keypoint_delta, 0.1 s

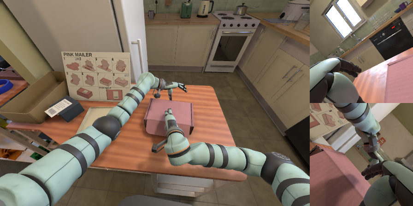R 51 466 315, 0 85 52, -2 -52 85, 81, tips 14 -6 103, 18 89 104, 4 90 106. L 121 451 484, 46 89 -3, -84 42 -35, 81, tips 11 9 103, 18 -89 104, 3 -89 105. Base. Head 9 38. Camera 1347, -2 73 69, 100 2 0

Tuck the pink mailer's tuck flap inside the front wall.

R498498494498500497501502498t500500500i500501500 L500501501500499499500499499t502502500i500500501m500500500 B500500500
